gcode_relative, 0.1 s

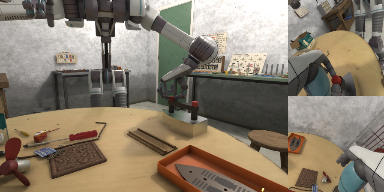R 613 -212 422, 0 0 -100, 100 0 0, 119, tips 21 -14 152, 30 130 154, 6 130 155. L 546 256 113, 0 1 -100, 36 93 1, 13, tips 25 -35 133, 26 -80 136, 9 -56 78. Base. Camera 1236 -54 291, -95 25 -21, 25 97 0

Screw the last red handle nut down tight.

T2 G91 G1 X-0.1 Y0.9 Z0.0 A-0.1 B0.0 C10.5 S19.7
T2 M100 (thumb) -0.6 2.8 0.5
T2 M100 (index) -0.5 -2.7 -0.5
T2 M100 (middle) 0.0 0.5 3.0
